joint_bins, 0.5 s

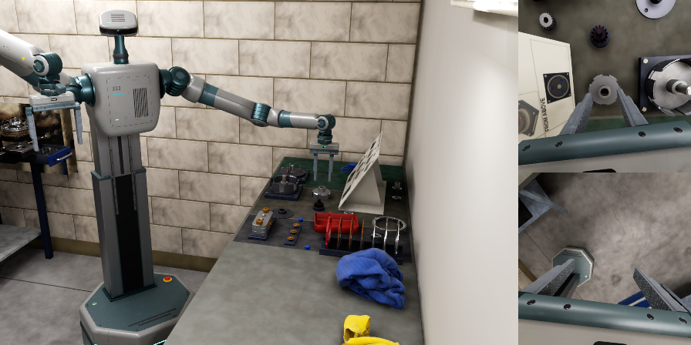R joints -18 131 20 120 123 -70 38, 466 -379 415, 0 0 -100, 0 -100 0, 128. L joints 37 58 -18 58 61 -93 -61, 563 717 94, 6 -6 -100, -69 -73 0, 53. Torso joints 856. Base. Camera 2116 -720 880, -77 54 -34, 57 82 1

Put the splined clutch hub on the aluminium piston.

128 128 128 128 128 128 128 255 128 128 127 128 127 128 128 106 128 128 128 128
